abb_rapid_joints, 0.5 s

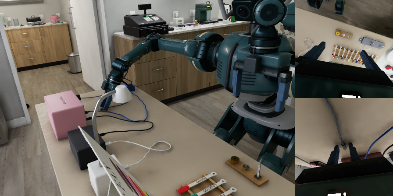R joints 111 78 -120 106 -106 54 -144, 506 -419 17, 50 -2 -87, 5 100 0, 30. L joints 148 56 -117 116 -53 98 -125, 340 241 231, 0 0 -100, 0 100 0, 110. Torso joints 257. Base. Camera 859 565 484, -48 -79 -39, -84 54 -6
T_ROB_R: MoveAbsJ [110.6,78.0,-119.9,105.8,-105.9,54.3,-143.6], vmax, fine, tool0;
T_ROB_R: g_MoveTo 30.4;
T_ROB_L: MoveAbsJ [147.6,55.7,-116.7,116.2,-53.1,97.7,-124.5], vmax, fine, tool0;
T_ROB_L: g_MoveTo 110.0;
Set_torso [257.4];
Set_base [0.0,0.0,0.0];

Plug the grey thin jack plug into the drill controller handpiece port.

T_ROB_R: MoveAbsJ [110.0,78.0,-120.1,106.0,-106.9,53.4,-143.0], vmax, fine, tool0;
T_ROB_R: g_MoveTo 0.3;
T_ROB_L: MoveAbsJ [147.5,55.7,-116.7,116.1,-53.1,97.7,-124.6], vmax, fine, tool0;
Set_base [0.1,0.0,0.0];
